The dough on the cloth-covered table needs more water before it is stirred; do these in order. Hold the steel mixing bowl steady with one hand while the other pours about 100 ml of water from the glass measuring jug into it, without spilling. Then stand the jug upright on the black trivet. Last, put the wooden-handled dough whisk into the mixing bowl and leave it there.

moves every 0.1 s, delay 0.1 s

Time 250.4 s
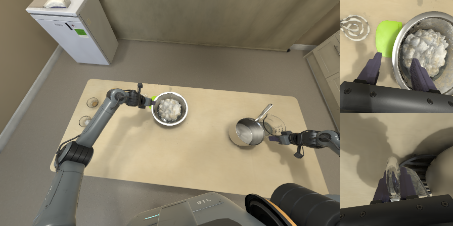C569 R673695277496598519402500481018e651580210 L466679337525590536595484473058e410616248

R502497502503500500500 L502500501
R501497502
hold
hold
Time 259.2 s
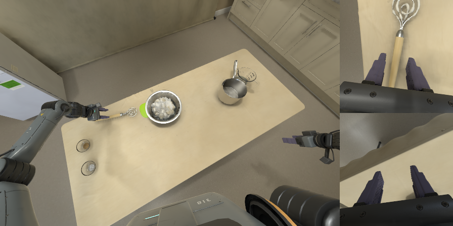C569 R674668271496598519402500481055e649572195 L389688319529592527523521405042e380594233

hold
hold
hold
hold
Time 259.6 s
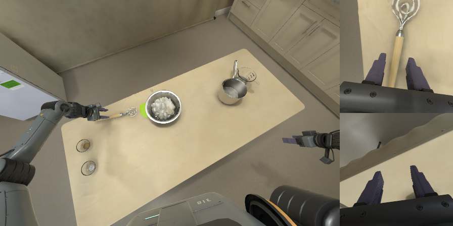C569 R674668271496598519402500481055e649572195 L389689319529592527523521405042e380594233

hold
hold
hold
hold
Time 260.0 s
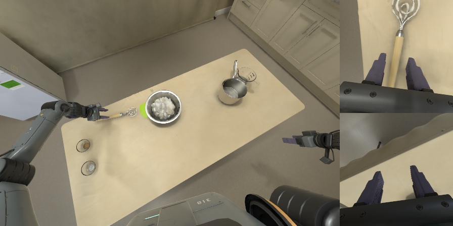C569 R674668271496598519402500481055e649572195 L389689319529592527523521405042e380594233

hold
hold
hold
hold
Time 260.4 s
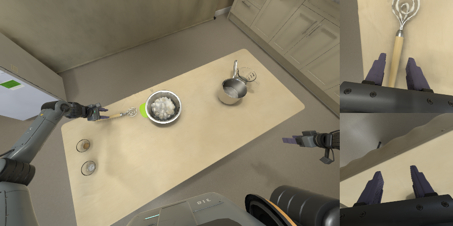C569 R674668271496598519402500481055e649572195 L389689319529592527523521405042e380594233

hold
hold
hold
hold
